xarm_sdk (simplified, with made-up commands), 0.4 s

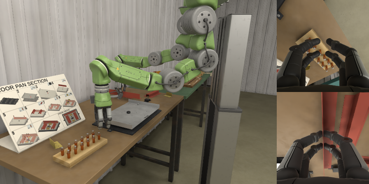R 547 -405 909, 0 0 -100, -34 -94 0, 0, tips 18 -5 146, 18 6 146, -18 6 146, -18 -5 146. L 465 339 970, 0 0 -100, -50 87 0, 13, tips 19 15 147, 18 -14 147, -18 -15 146, -18 14 147. Base. Camera 212 1151 1352, 12 -96 -27, -99 -13 2
right.set_servo_cartesian([547.2, -405.3, 909.0, -179.9, 0.1, -19.9])
right.set_gripper_position(0)
right.move_thumb(18.0, -5.1, 145.5)
right.move_index(18.4, 6.2, 146.0)
right.move_middle(-18.4, 6.2, 145.7)
right.move_ring(-18.4, -5.2, 145.7)
left.set_servo_cartesian([464.5, 339.5, 970.2, 179.9, -0.3, -150.1])
left.set_gripper_position(89)
left.move_thumb(18.6, 15.0, 146.9)
left.move_index(18.4, -14.2, 146.6)
left.move_middle(-18.4, -14.7, 146.4)
left.move_ring(-18.4, 14.4, 146.8)
base.move(0.0, 0.0, 0.0)

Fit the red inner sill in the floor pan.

right.set_servo_cartesian([546.8, -405.3, 924.2, -179.9, 0.3, -19.9])
right.move_thumb(18.0, 12.6, 134.9)
right.move_index(18.4, -20.7, 130.1)
right.move_middle(-18.4, -19.7, 129.9)
right.move_ring(-18.4, 20.7, 129.9)
left.set_servo_cartesian([464.3, 339.5, 970.2, 180.0, -0.3, -150.1])
left.move_thumb(18.6, 15.1, 146.2)
left.move_index(18.4, -14.3, 146.7)
left.move_middle(-18.4, -15.3, 146.7)
left.move_ring(-18.4, 15.2, 146.3)
base.move(-0.1, 0.2, 0.0)
